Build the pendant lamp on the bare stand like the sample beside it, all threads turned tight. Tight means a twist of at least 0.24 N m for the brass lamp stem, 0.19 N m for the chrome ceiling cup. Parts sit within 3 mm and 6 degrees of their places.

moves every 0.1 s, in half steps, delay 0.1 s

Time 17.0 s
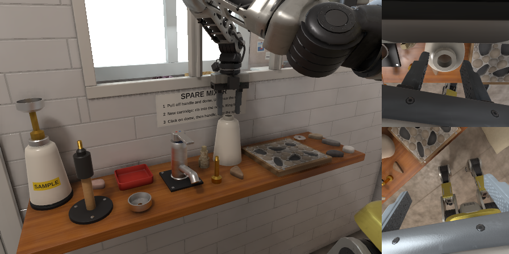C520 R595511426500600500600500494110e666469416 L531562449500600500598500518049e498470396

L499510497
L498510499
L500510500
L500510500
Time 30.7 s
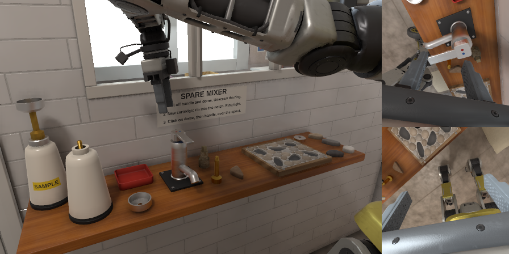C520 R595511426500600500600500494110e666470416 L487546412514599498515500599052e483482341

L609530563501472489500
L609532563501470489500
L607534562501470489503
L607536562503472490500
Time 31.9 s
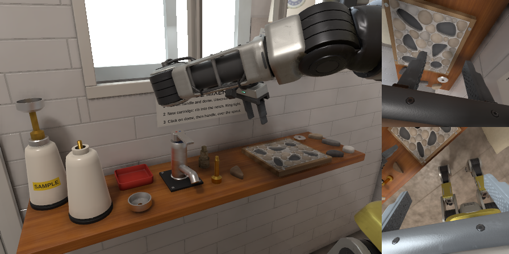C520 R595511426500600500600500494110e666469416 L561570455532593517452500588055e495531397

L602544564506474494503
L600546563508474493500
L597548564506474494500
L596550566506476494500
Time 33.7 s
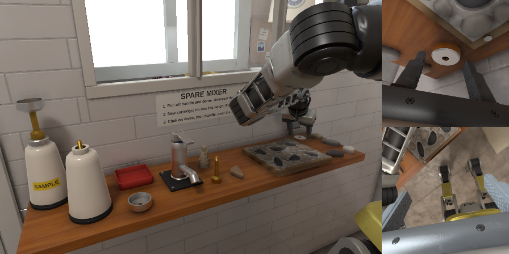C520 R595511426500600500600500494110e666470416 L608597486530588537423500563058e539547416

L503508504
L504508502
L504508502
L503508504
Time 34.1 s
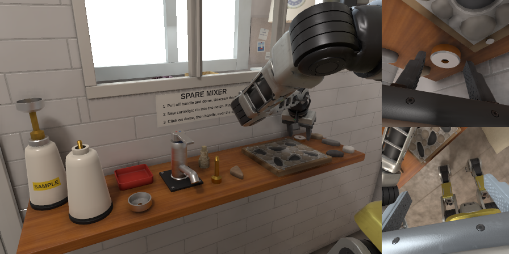C520 R595511426500600500600500494110e666470416 L609598486530588537423500563058e540547416

L503508504
L501506503
L499504502
L500502500
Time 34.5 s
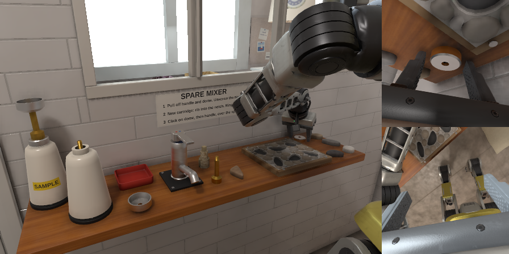C520 R595511426500600500600500494110e666470416 L609600487530588537423500563058e541548416

hold
L502500501500500500492
hold
L500500500500500500492
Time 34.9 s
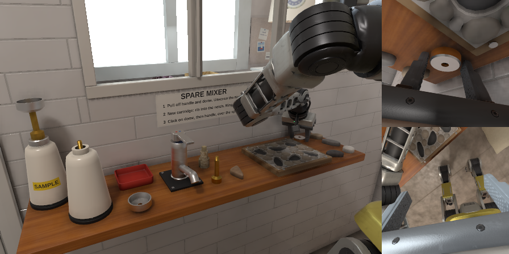C520 R595511426500600500600500494110e666470416 L609600487530588537423500563050e541548416

hold
L500500500500500500492
hold
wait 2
L493482492
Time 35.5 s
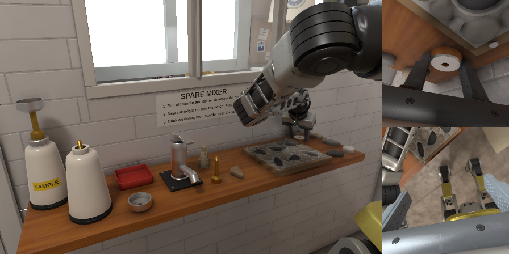C520 R595511426500600500600500494110e666470416 L609600487530588537423500563045e541548416

L484460483
L469440469
L452428458498498499500
L430430449
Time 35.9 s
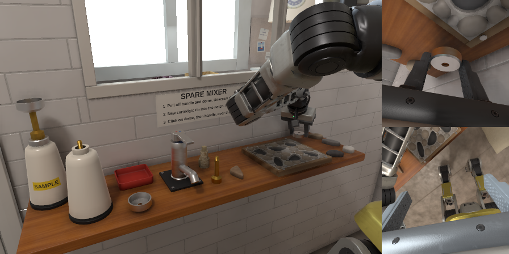C520 R595511426500600500600500494110e666470416 L606593483530588538423499563045e535547416

L414440440500498500500
L404452437500498500500
L400458437498496499500
L395464437497496501500
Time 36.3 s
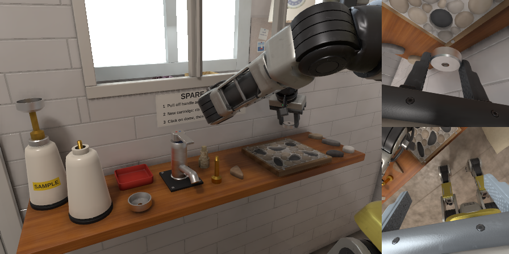C520 R595511426500600500600500494110e666470416 L588579471530587539422499562045e514543408

L395466437
L395468439500498500500
L395470439498496499500
L393472438498496499500
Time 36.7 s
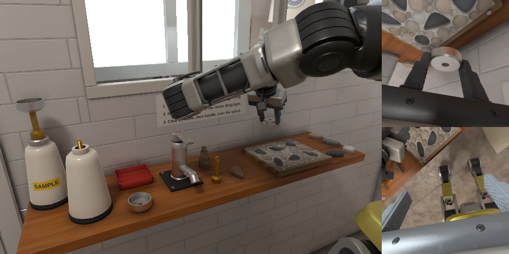C520 R595511426500600500600500494110e666470416 L563570456529587539420500560045e489529387

L393474438500496500500
L393476438499496502500
L395476439
L394476440500498500500e501344396
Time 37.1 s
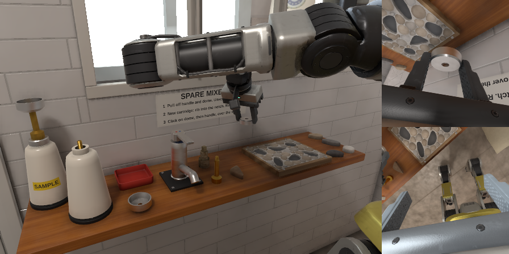C520 R595511426500600500600500494110e666470416 L539565442527588539418500557045e478499363

L391478441500496500500e523366403
L389478440500494500500e533400409
L389478440e534438412
L391478441500496500500e529472413
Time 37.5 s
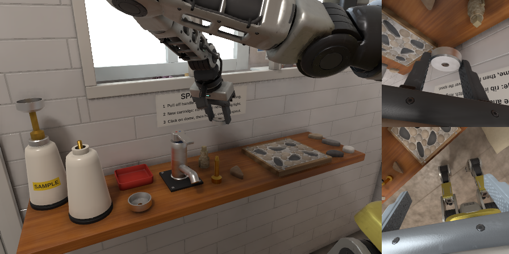C520 R595511426500600500600500494110e666470416 L516560429526588541416500555045e484477343

L392480439
L393482438499498502500
L395482439497496501500
L394482440
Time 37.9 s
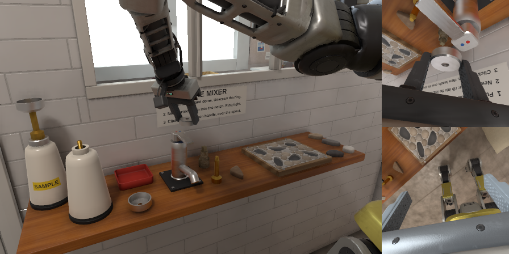C520 R595511426500600500600500494110e666469416 L492555415525588541415500552045e490477327

L392484439500498500500
L392486439500496500500
L392486439
L392486439499496502500
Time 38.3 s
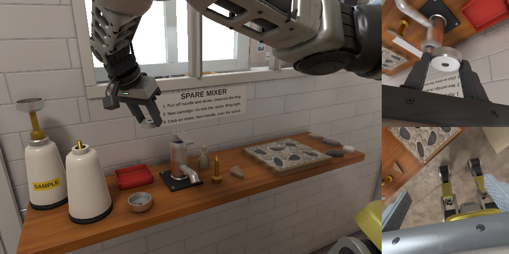C520 R595511426500600500600500494110e666469416 L468552402524587542413500550045e491481321

L394490440499496502500
L399494443499496502500
L405500449
L428508461500498500500
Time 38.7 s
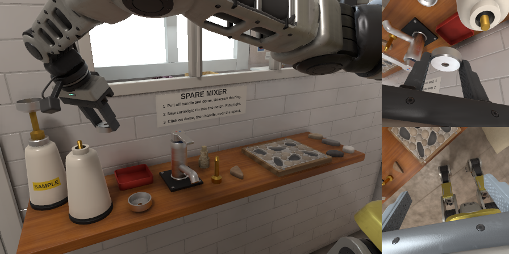C520 R595511426500600500600500494110e666469416 L445550389523588542412500548045e488486324

L454516475
L479512489499498502500
hold
L500500500
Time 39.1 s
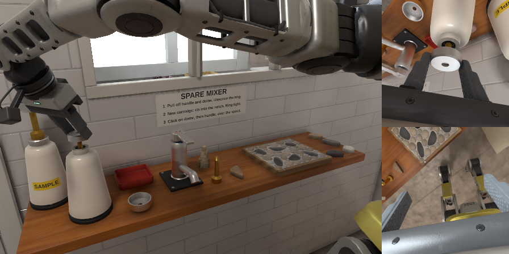C520 R595511426500600500600500494110e666469416 L437552384523588543412500547045e486488326

hold
hold
L499504502
L499508502
L499510502
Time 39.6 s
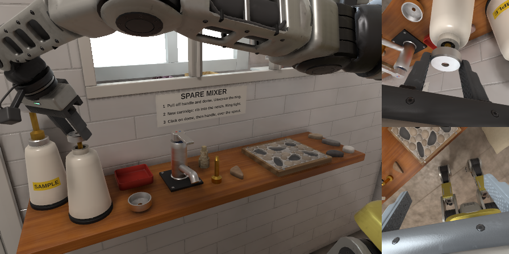C520 R595511426500600500600500494110e666469416 L437552384522588542411500547045e486488327

L500510500
L500510500
L500510500
L500510500
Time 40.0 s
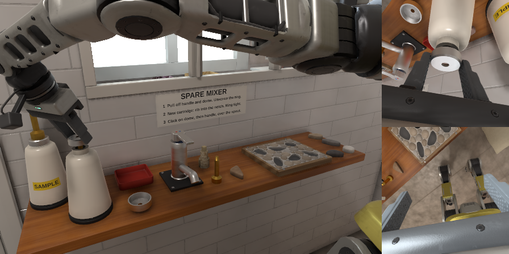C520 R595511426500600500600500494110e666469416 L437555384522588542411500547045e486489327

L500510500
L500510500
L500510500
L500510500
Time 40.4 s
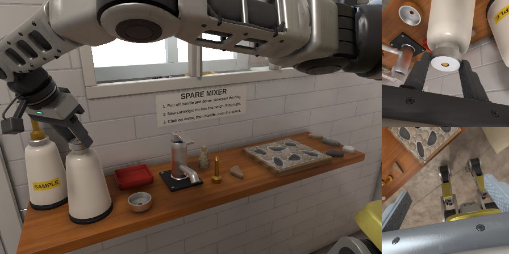C520 R595511426500600500600500494110e666469416 L437557384522588542411500547045e485490327

L500510500
L500510500
L500510500
hold
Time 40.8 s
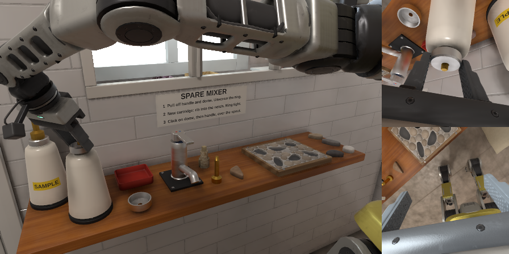C520 R595511426500600500600500494110e666469416 L437559384522588543411500547045e485491327

L500502500
hold
hold
L500502500500500500514
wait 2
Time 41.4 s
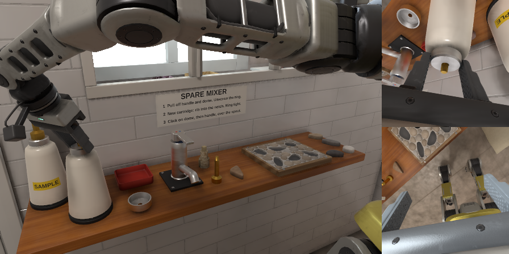C520 R595511426500600500600500494110e666469416 L437560384522588543411500546058e485491327

hold
L502488501
L504470502e503492495
L520452506496504503500e512476486
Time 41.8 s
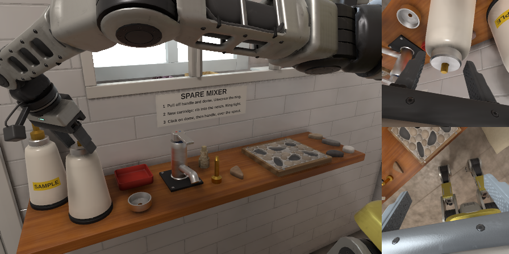C520 R595511426500600500600500494110e666469416 L437558385522588543411500547059e485490327

L546440516493510505500e520460479
L575444525488514505496e526450478
L596460533486518509500
L607480537485520510500
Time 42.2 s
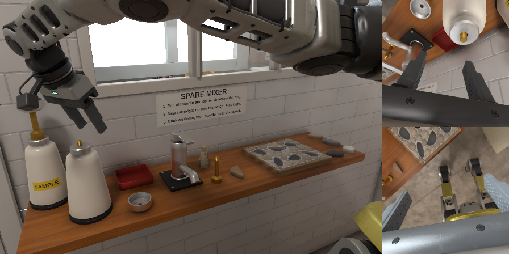C520 R595511426500600500600500494110e666469416 L449547389522591535415500553055e491480322

L611494539485522510500
L612504540485522510496
L612512540484522512500
L611518539484522512497
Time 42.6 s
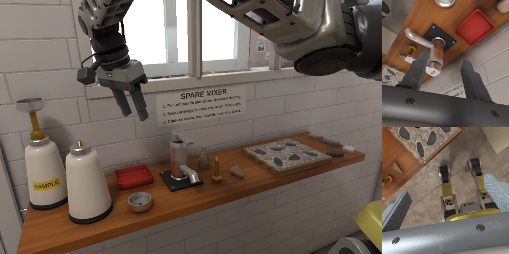C520 R595511426500600500600500494110e666469416 L473546397517596520425500566051e494471325

L609522538487522511500
L606532539489522512500e478496554
L603540537489520512500
L596554536489518512496
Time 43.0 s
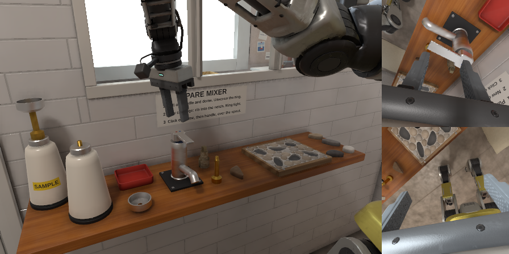C520 R595511426500600500600500494110e666469416 L497552406510599508438500578048e489469338

L588568534491516513500
L573580528494514511500
L550588520496510507500
L530582512498506504500
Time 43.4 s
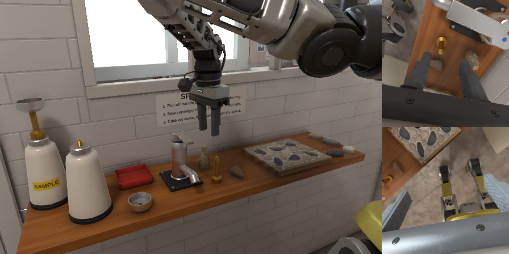C520 R595511426500600500600500494110e666469416 L513565412502600501447500584044e482478354

L515564506
L504540502
L500516500
hold
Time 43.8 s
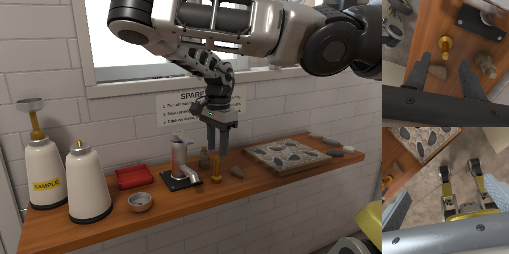C520 R595511426500600500600500494110e666469416 L518579414500600500449500586044e479492362

hold
L500500500
L500502500
L500512500
L500526500
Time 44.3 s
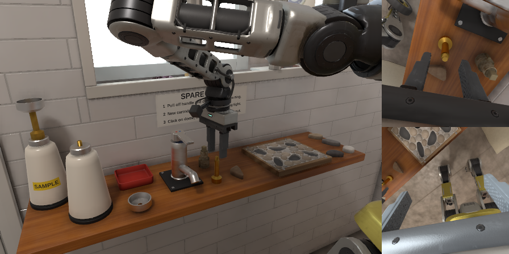C520 R595511426500600500600500494110e666469416 L518580414500600500449500586044e479492362

L500544500
L498558499
L498566499
L500564500
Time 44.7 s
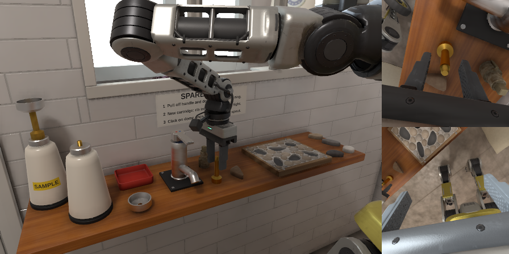C520 R595511426500600500600500494110e666469416 L517591414500600500449500586044e478499364

L500550500
L500534500
L500522500
L500512500500500500460
